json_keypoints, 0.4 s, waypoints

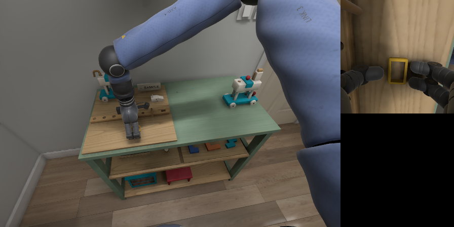R 573 158 17, 0 0 -100, -99 -16 0, 43, tips 0 -34 159, 15 31 160, -15 31 159. Camera 136 -3 590, 68 -1 -73, -2 -100 0
{"arm": {"points": [572.4, 158.9, 137.3, 603.7, 163.4, 17.3, 541.6, 153.5, 17.2], "thumb": [0.0, -34.3, 159.0], "index": [15.2, 31.0, 159.6], "middle": [-15.2, 31.2, 159.3]}}

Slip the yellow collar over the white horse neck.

{"arm": {"points": [572.3, 159.2, 133.5, 601.4, 163.5, 13.6, 544.1, 154.3, 13.4], "thumb": [0.0, -28.9, 158.6], "index": [15.2, 28.0, 160.4], "middle": [-15.2, 28.9, 160.4]}}
